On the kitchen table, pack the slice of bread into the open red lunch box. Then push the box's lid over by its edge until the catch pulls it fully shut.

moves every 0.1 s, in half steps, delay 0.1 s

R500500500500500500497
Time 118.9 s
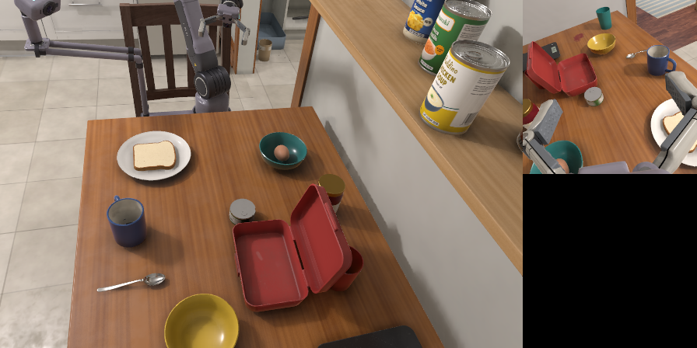C546 R487612466490528405401493508092

R491508495502504499500
R478520489506510493493
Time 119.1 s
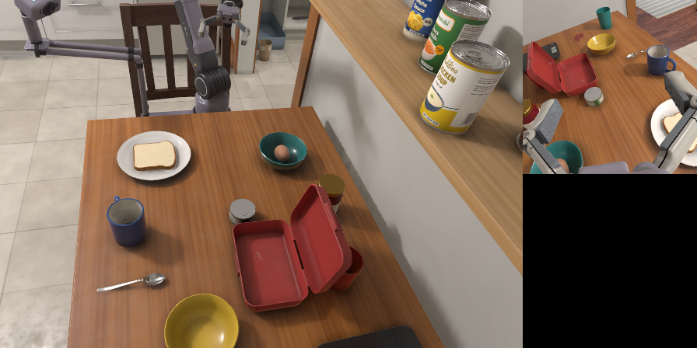C546 R486613466489529405401494509089

R461536482512516489500
R446550478515522486491
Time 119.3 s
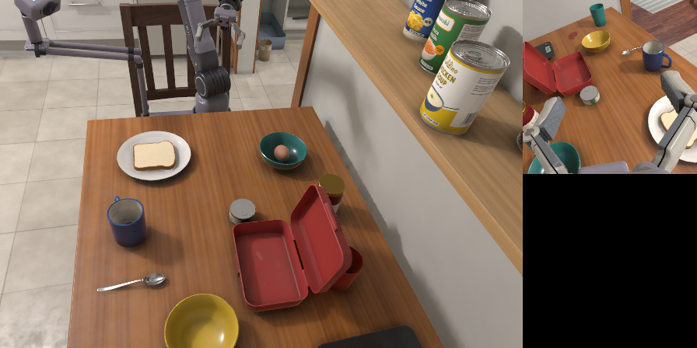C546 R482616464485533407401497515084

R437560473518526482500
R434564470520528481490
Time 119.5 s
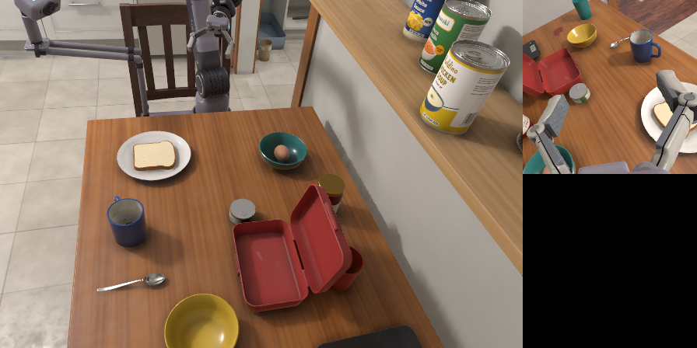C546 R475623462479540411403502524077

R432564469520530481500
R431564471520530483491
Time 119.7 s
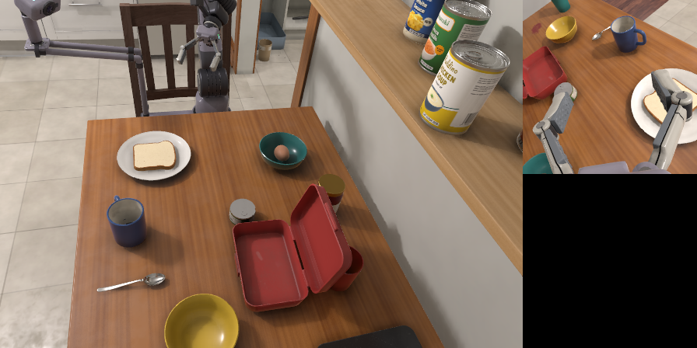C546 R468630458473548417407507535071

R431564471520530483500
R431562471520528483491
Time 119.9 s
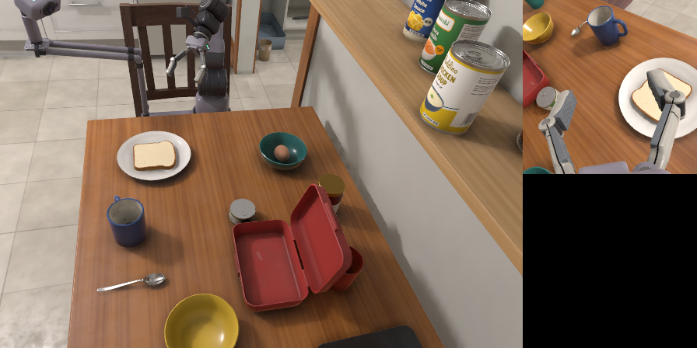C546 R461637455467556424412510546065

R431562471520528481500
R434562470518530480491
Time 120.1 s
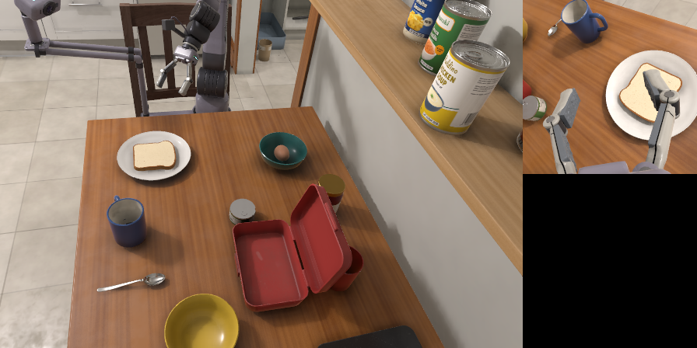C546 R453643452464564432418512555058

R433564472520530483500
R433564472520528483491
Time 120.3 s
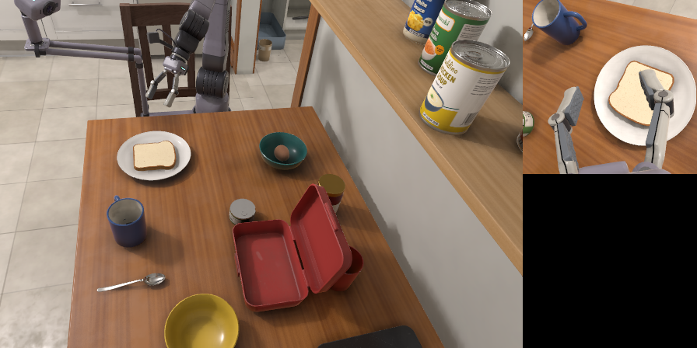C546 R446650449462571441425514565053

R433564472520528481500
R433562472520530481491
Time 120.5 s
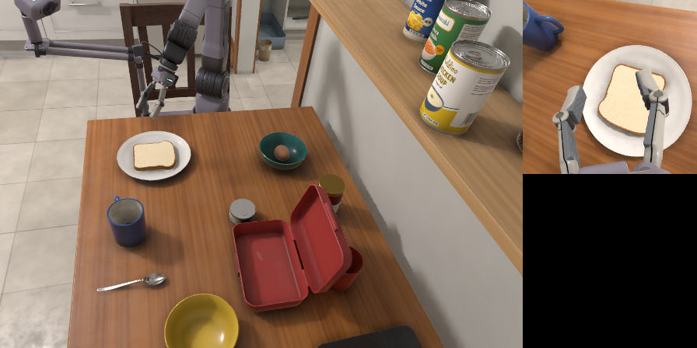C546 R439657446462578451434514573046

R441560474520530483500
R449560476520528483491
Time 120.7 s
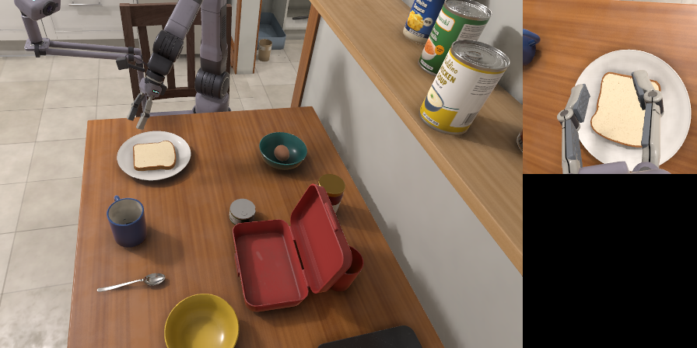C546 R432664443462584461443512581040

R458558481518528482500
R467556486518530482491
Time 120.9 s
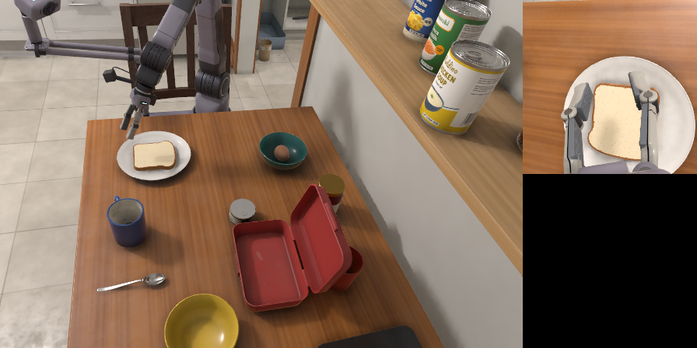C546 R427670441465589471453510588034

R478552491520528483500
R487550496520528483496
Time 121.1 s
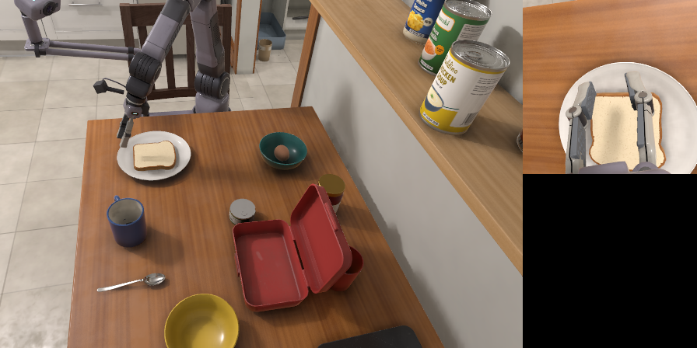C546 R425676440468593481463506593028

R494542498515524484500
R498530499512516489500
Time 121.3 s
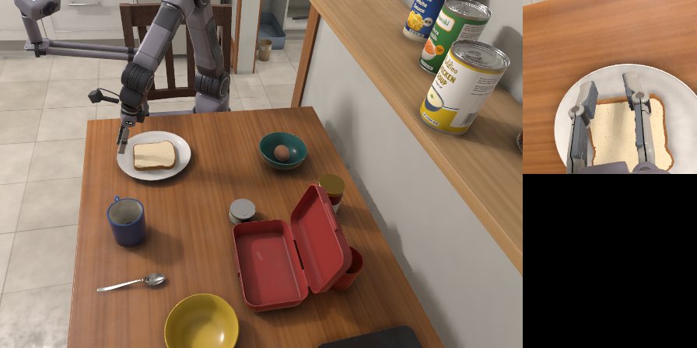C546 R424681440473596490472502596026

R500516500508510494500
hold
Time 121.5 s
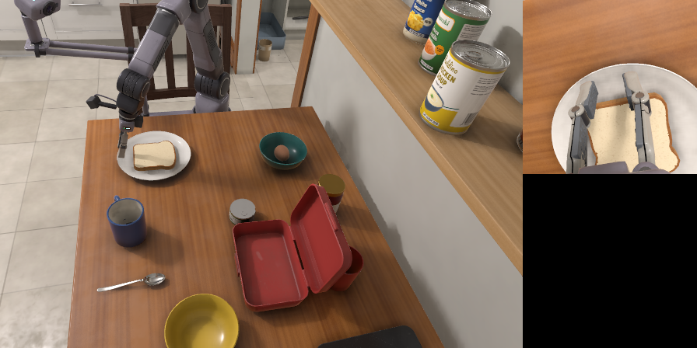C546 R424683440475597494476500597026

hold
R502500501
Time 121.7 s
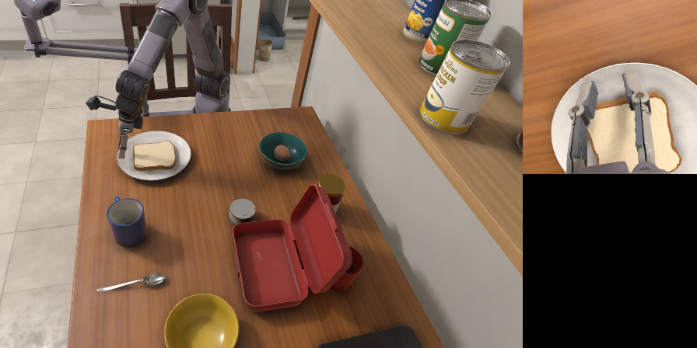C546 R424683440475597494477500597026

R510500503
R519502506
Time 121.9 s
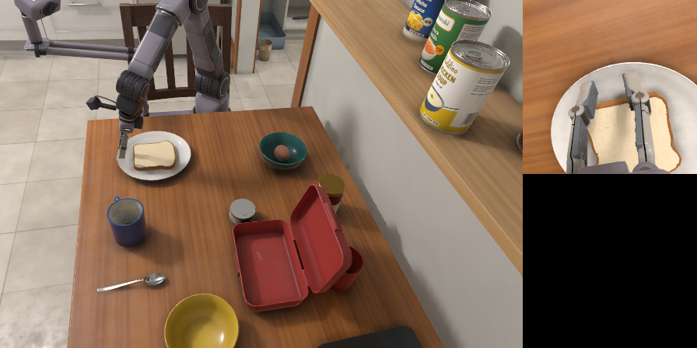C546 R425683440475597494477500597026

R517512505
R510522503
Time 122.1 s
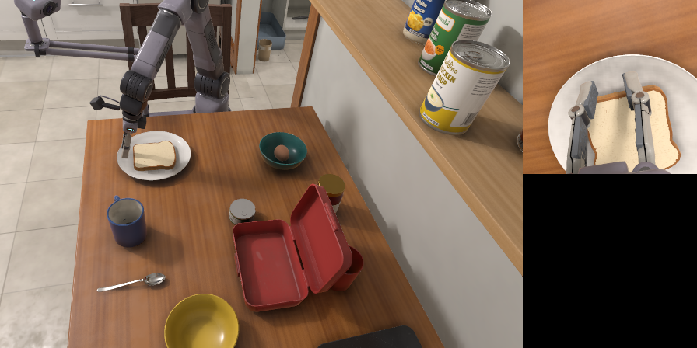C546 R427684441475597494477500597026

R504526501
R506524502
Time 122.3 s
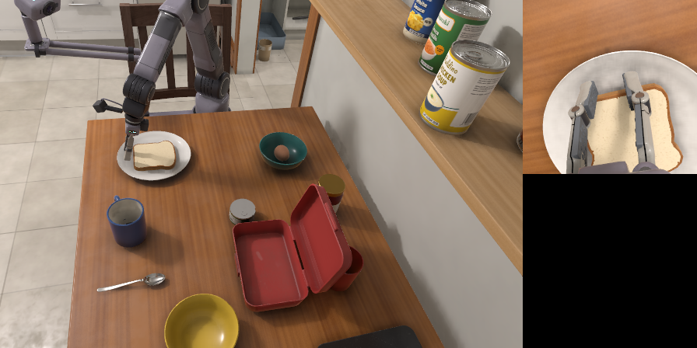C546 R427687441475597494477500597026

R513518504
R524510505
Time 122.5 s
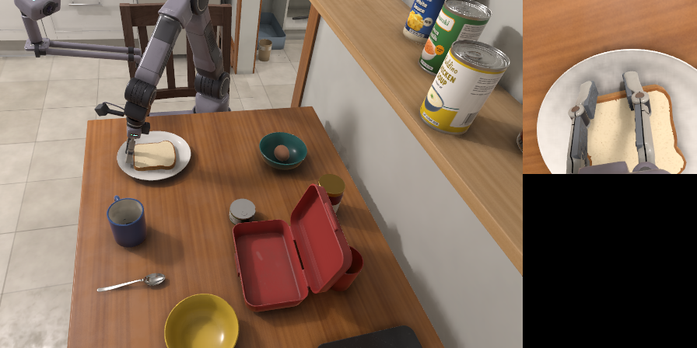C546 R429689441475597494477500597026

R533504508
R539502509
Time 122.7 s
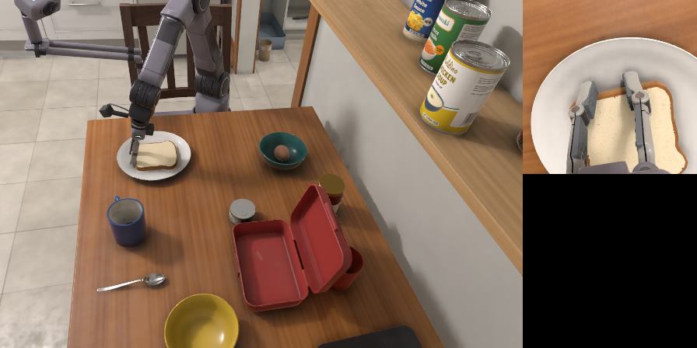C546 R432689442474597494477500597026

R541500510
R543500511
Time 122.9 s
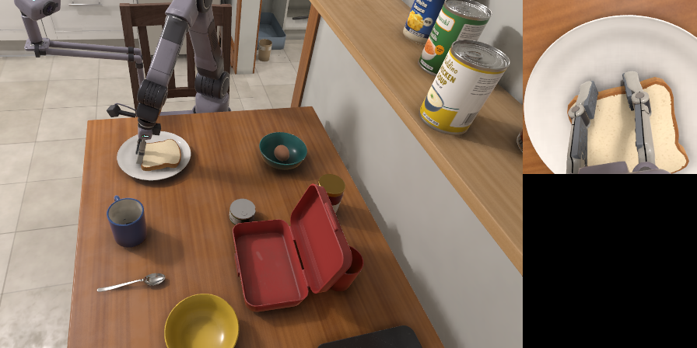C546 R436689443474596494477500597026

R543500511
R541500510
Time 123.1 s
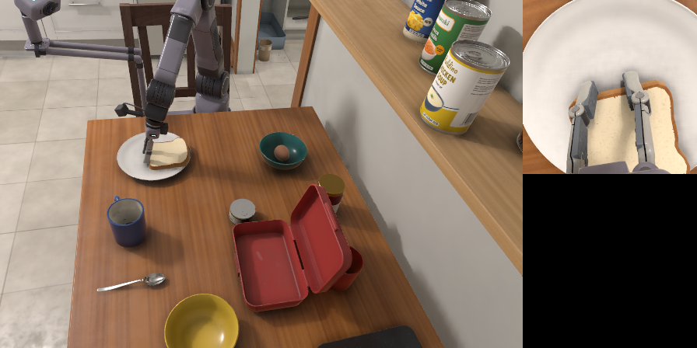C546 R441689444474596494477500597026

R535500508
R527502506
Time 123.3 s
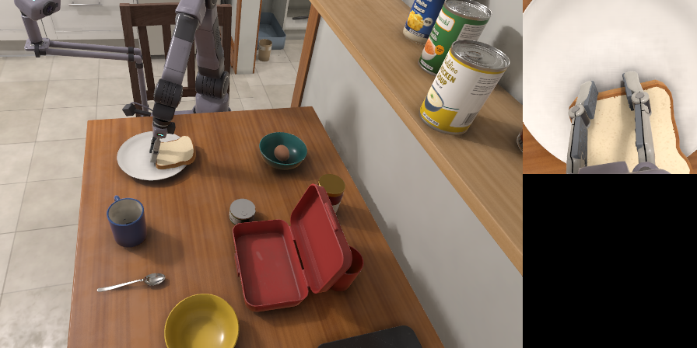C546 R445689445474596494477500597026

R515500505
R506500502
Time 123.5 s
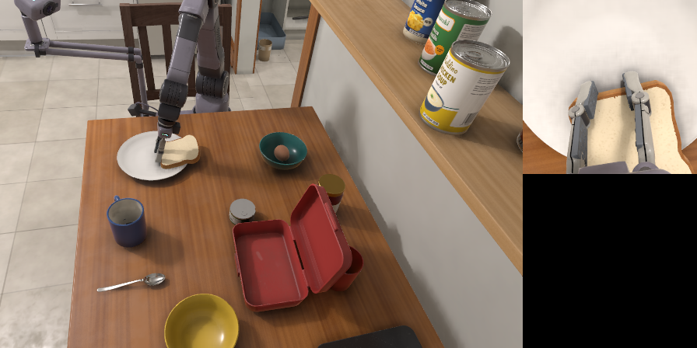C546 R447689446474596494477500597026

hold
hold
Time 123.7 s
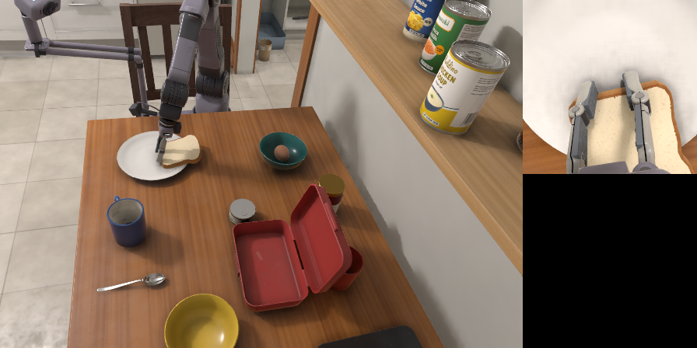C546 R447689446474597494477500597026

R498480499496506501500
R498462499491512502500
R506462502487518502500
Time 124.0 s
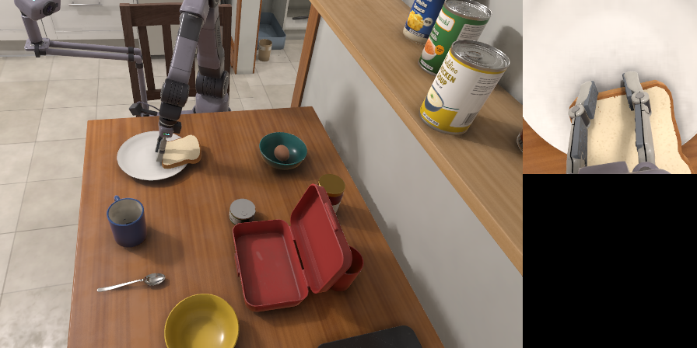C546 R447686446474596493479502598026

R518470503482522505500
R527474508479526506500
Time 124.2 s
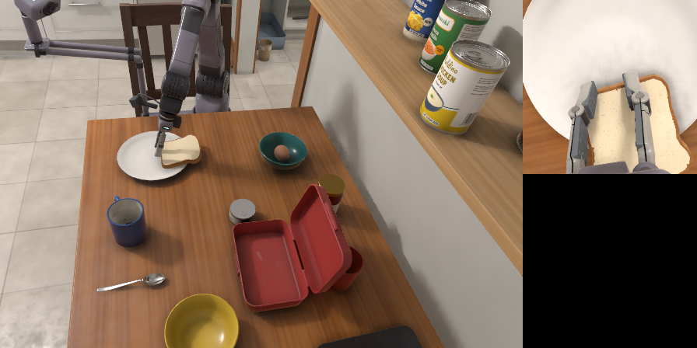C546 R448683446472595490486507599026

R529474508477530506503
R531474509477530508500
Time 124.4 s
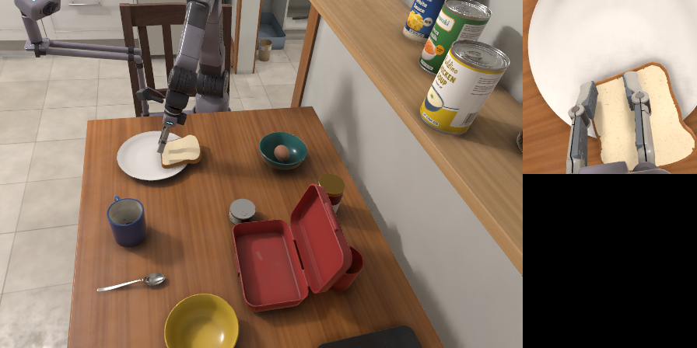C546 R451680447468594485496515599026

R531476509477530508503
R533482510477530506500
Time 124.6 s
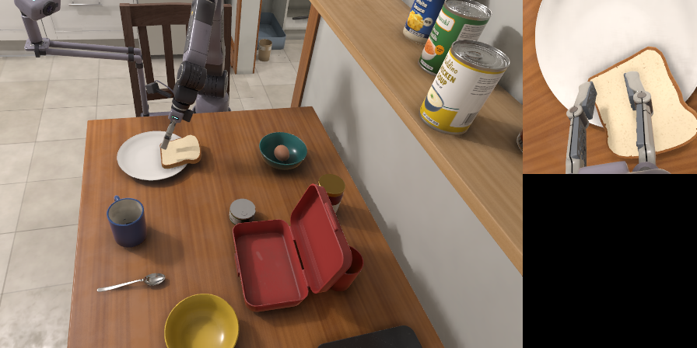C546 R454677448463591481506523597030

R533488508477530506500
R535492508477530506500
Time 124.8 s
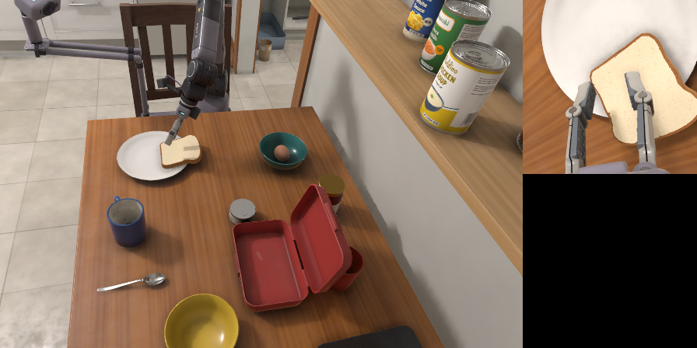C546 R458675448459588477516532593030

R535494508475532507500
R535494508475532507503
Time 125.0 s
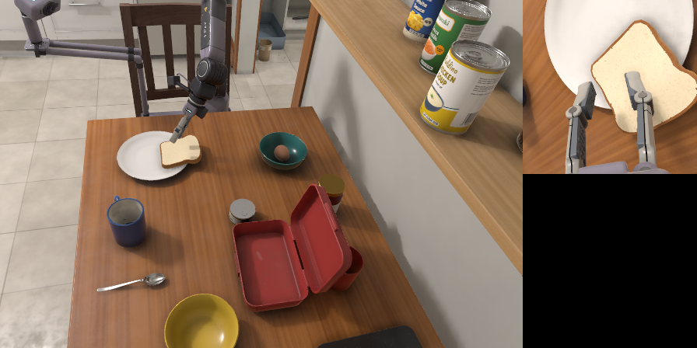C546 R461675449454585475526540588030

R535494508477530506500
R537496509477530506500
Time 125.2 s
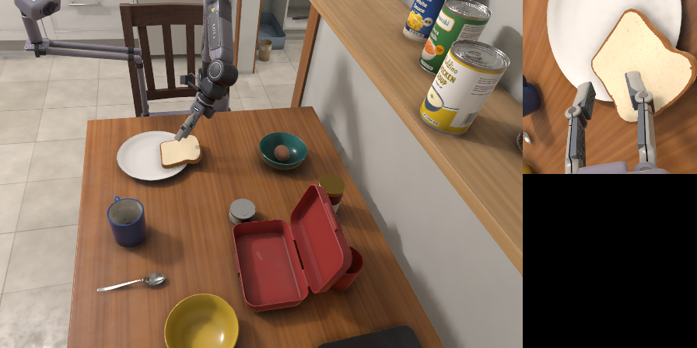C546 R465674450448581473534549580033

R537496509477530506500
R535494508477532506500
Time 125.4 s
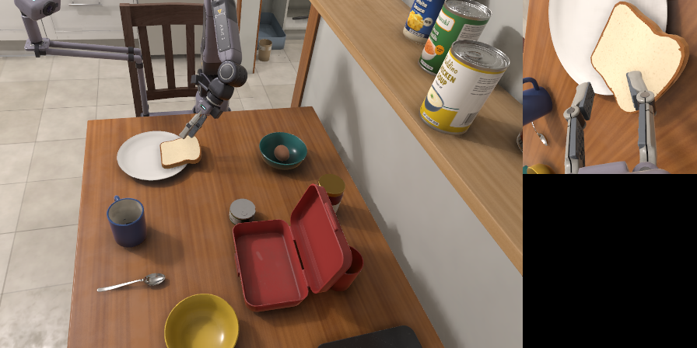C546 R469673451443577472541556572033

R535494508477532506500
R535500508475530507503
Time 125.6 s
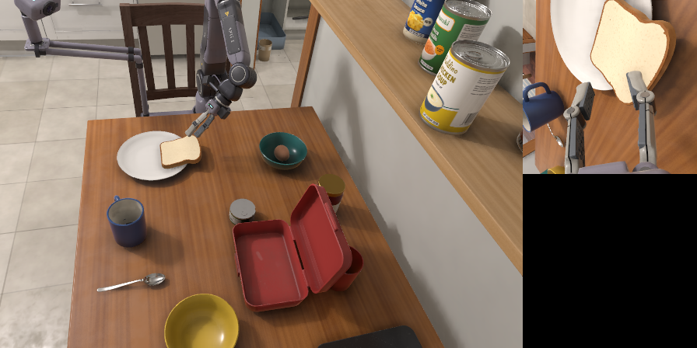C546 R473672452438573473547563561033

R533504508475530507500
R531514507477530506500
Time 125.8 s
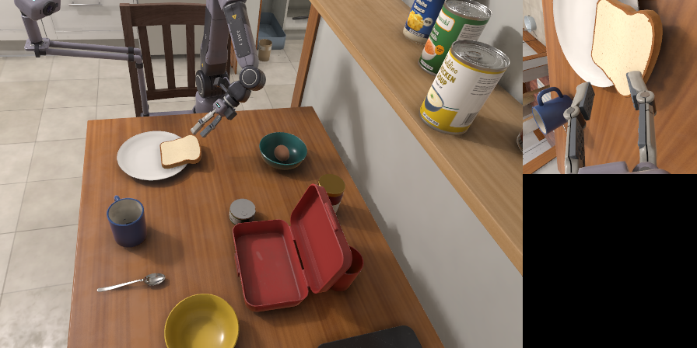C546 R477673453433569473551570550034

R528524504477530506500
R524532505477530508500
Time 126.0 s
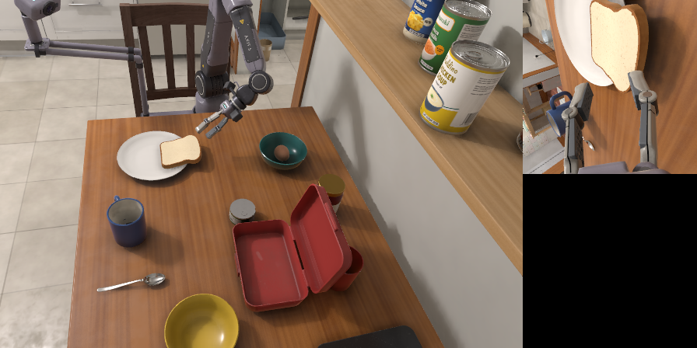C546 R480674454428565475554575538036

R518538503479530506500
R504542499482524503500
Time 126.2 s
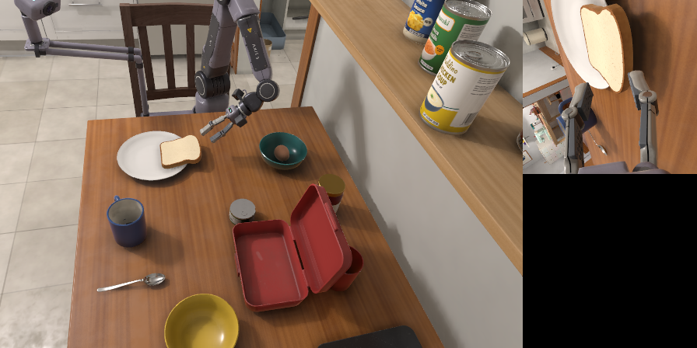C546 R482678454424560478555579525036

R490542497489516503500
R490528499493508502500
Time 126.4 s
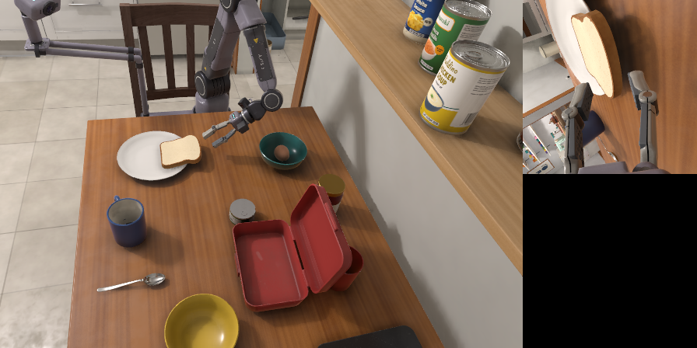C546 R482682454421558481556581516036

hold
R500500500
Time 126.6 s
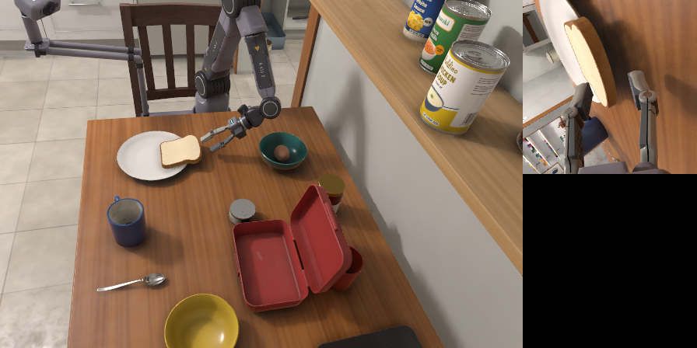C546 R481685454420557481556582513036

hold
R498500499
R490502497
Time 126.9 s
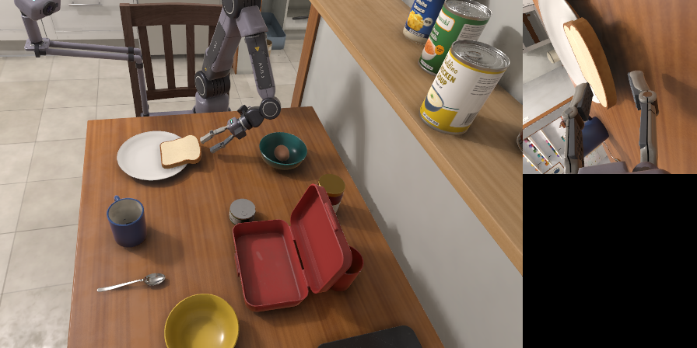C546 R481685454420557481556582513036

R480504496500498500500
R472504496
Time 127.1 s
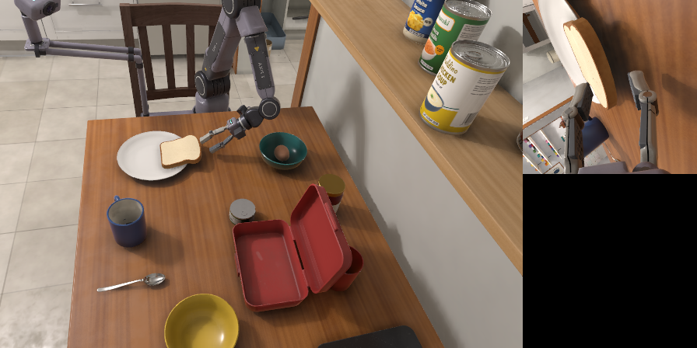C546 R480685453420557481556582513036

R467502492500498500494
R471502493
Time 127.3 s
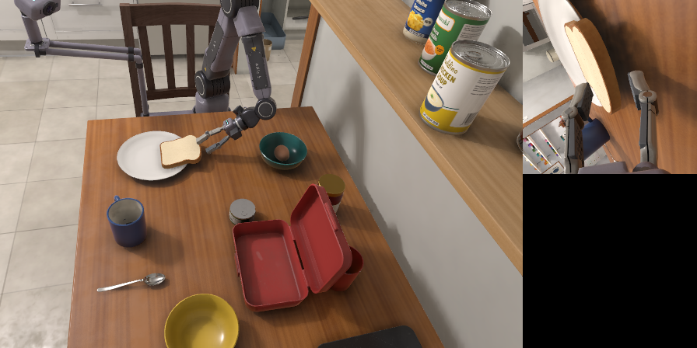C546 R477685453421557480556582513036

R480502496
R490500497
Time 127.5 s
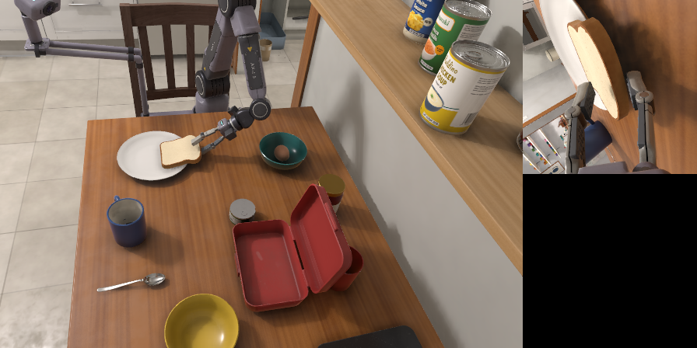C546 R474686452421557480556582514030

R496500499
hold
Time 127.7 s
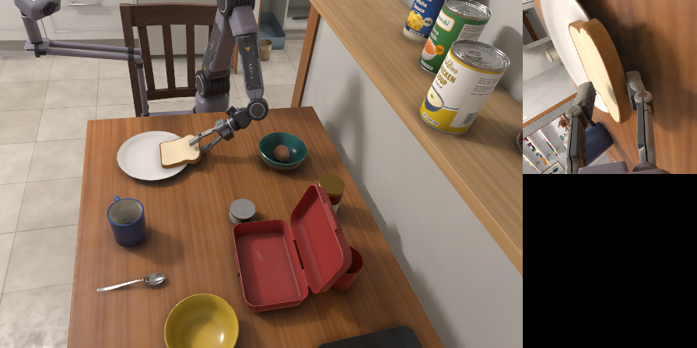C546 R473686452421557480556582514030

R500500500500500500479
hold
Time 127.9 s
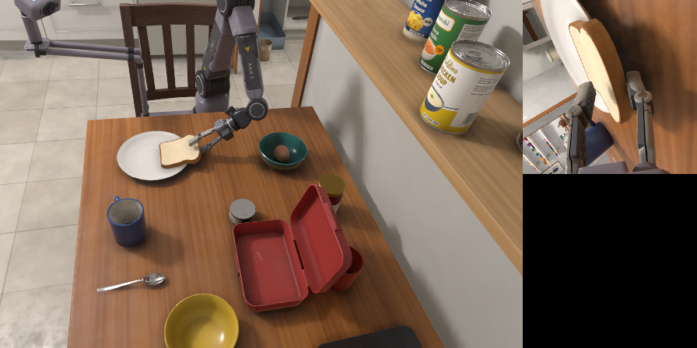C546 R473686452421557480556582514030

hold
hold
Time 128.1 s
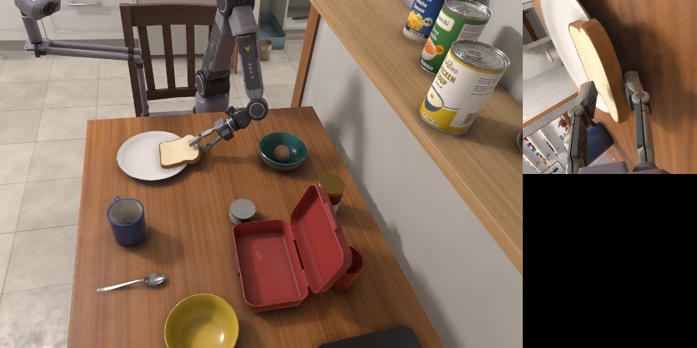C546 R473686452421557480556582514020

hold
hold
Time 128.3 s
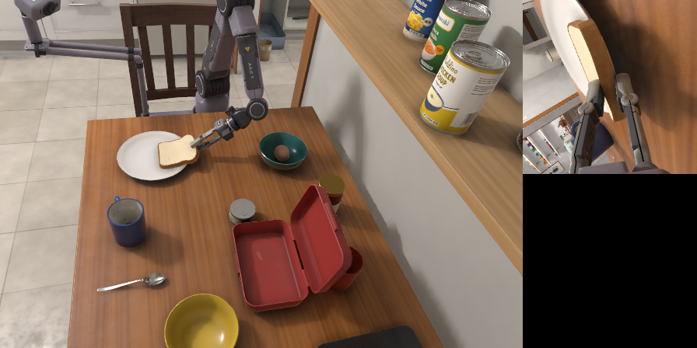C546 R473686452421557480556582514009

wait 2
R498486499501500498500
R494470498501500496500
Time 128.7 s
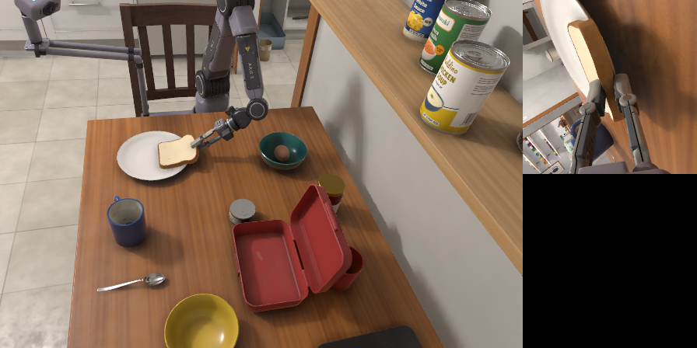C546 R473685452421558480556582514009

R493460496502498494500
R493454494502496494500
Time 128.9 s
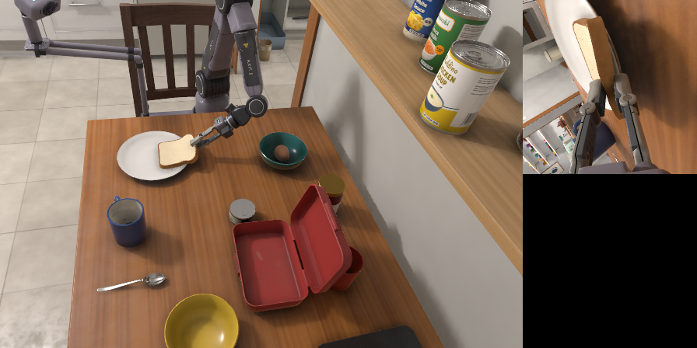C546 R472682452422559480557581514009

R495444488502492492500
R497436482503488490500
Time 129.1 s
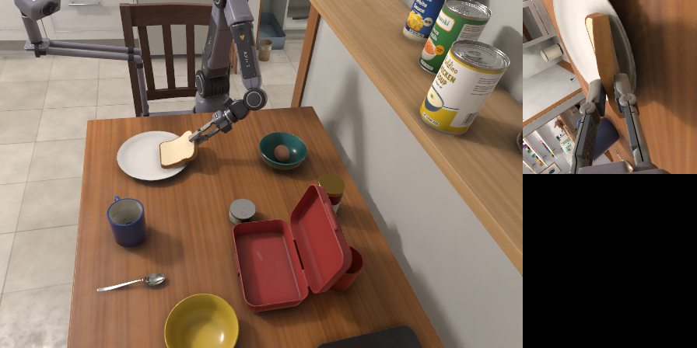C546 R472676451424561479559579516009

R499432477505484489500
R505432470505478489500
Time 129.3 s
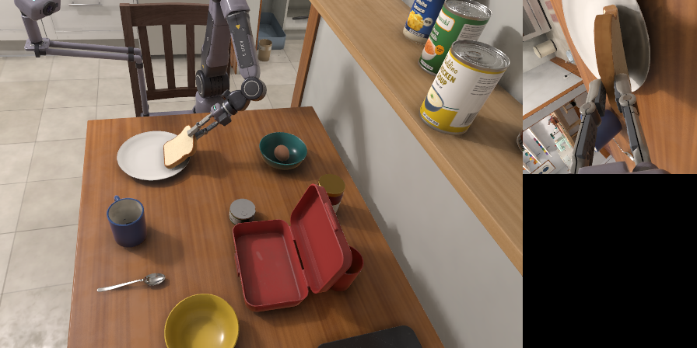C546 R471669449427565476561576520009

R512440460502472492500
R520452452502468494500
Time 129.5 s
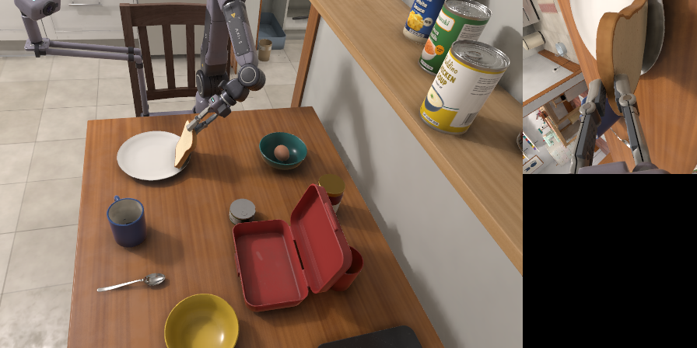C546 R472662445433568471562573527009

R528466448501466498500
R535476446500462500500
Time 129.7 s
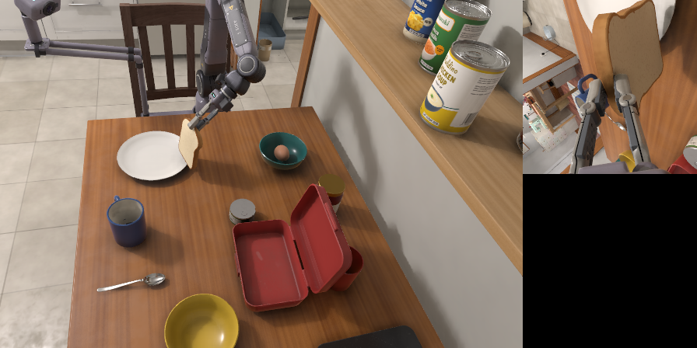C546 R475658440438570464560572535009

R537484444500462500500
R538486442500462500500
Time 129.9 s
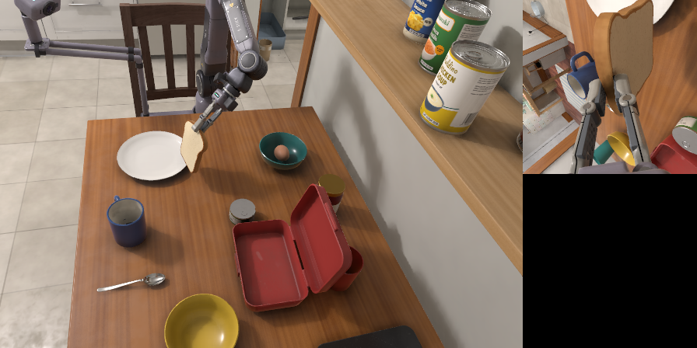C546 R478655434443570456554572543009

R538486440498460499500
R540486437498460499500
